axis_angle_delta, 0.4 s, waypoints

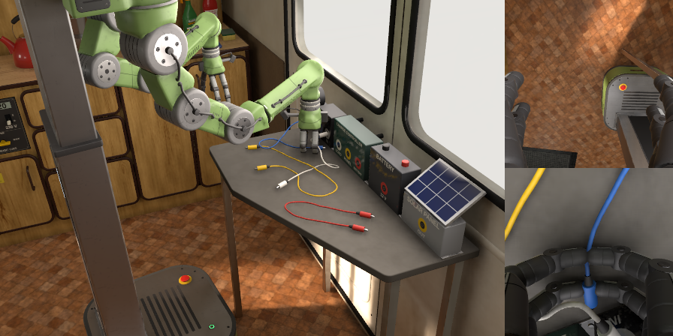R 559 -64 -3, 0 0 -100, 59 81 0, 0, tips 18 -7 130, 18 6 130, -18 12 129, -18 -12 129. L 415 346 73, 0 0 -100, 0 -100 0, 126, tips 18 74 147, 18 -74 147, -18 -74 147, -18 74 147. Base. Camera -199 -1297 802, 35 78 -51, 90 -44 -6

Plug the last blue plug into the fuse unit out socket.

right position: -1.2 0.9 0.2; thumb: 0.0 1.4 -1.0; index: 0.0 -2.2 -1.7; middle: 0.0 -2.1 -1.4; ring: 0.0 2.1 -1.4
left position: 0.0 0.0 0.0
base: 0.0 0.0 0.0
